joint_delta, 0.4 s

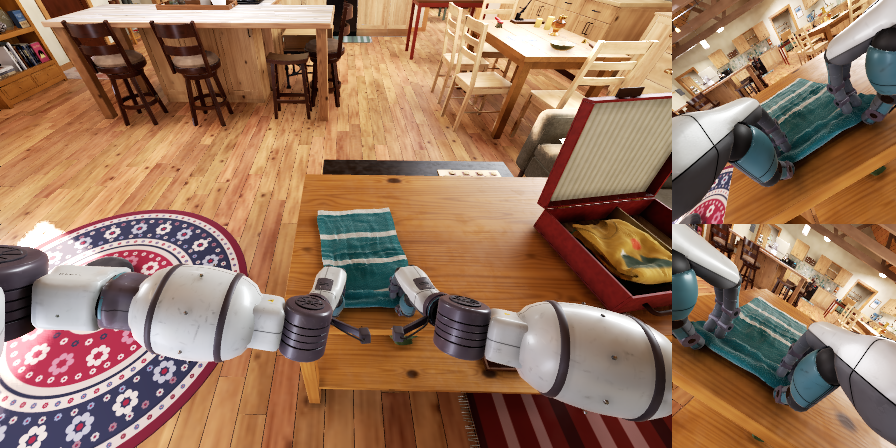R joints 62 59 -77 129 2 -62 82, 569 -157 805, 21 9 -97, 97 8 22, 17, tips 21 38 153, 30 75 155, 6 76 154. L joints 86 38 -105 125 3 -78 100, 568 -3 805, 22 -9 -97, -97 10 -23, 16, tips 22 -39 154, 30 -76 155, 6 -75 155. Torso joints 483. Base. Head 0 45. Camera 195 0 1449, 71 0 -71, 0 -100 0

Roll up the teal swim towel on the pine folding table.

R493498503494474506508486t500506500i500490500m500492500 L496497498495476495507484t500493499i500510499m500509499 B500500500
